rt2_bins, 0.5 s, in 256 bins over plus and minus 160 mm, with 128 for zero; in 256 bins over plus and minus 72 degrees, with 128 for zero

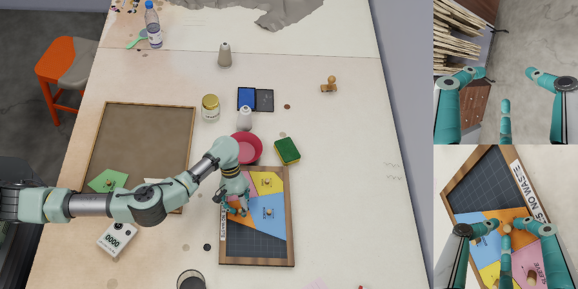R 140 -832 792, -43 -24 -87, 75 45 -49, 28, tips 0 -21 146, 19 12 146, -20 12 147. L 343 568 889, 28 74 -61, 70 -59 -40, 73, tips 0 45 146, 39 -22 146, -39 -22 146. Base. Camera -346 -798 1987, 52 4 -85, 7 -100 -1

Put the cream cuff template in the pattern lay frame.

0 136 162 161 135 137 159 209 128 128 128 127 127 128 129 127 128 128 128 128 128 128 128 124 128 128 128 128 128 128 128 128 128 128 128 128
